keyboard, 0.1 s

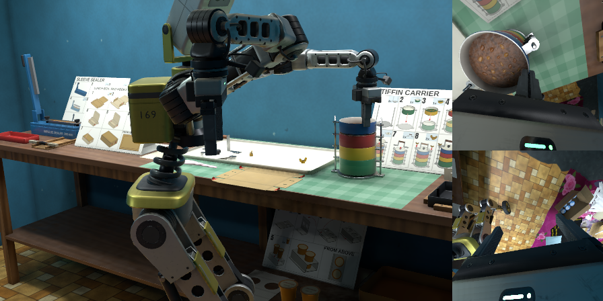R -34 232 1043, 0 100 0, -8 0 -100, 110. L 440 378 1855, -1 100 1, 24 1 -97, 2. Base. Camera 1349, -1 23 97, 100 5 0

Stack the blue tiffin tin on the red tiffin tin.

L> f2 x2
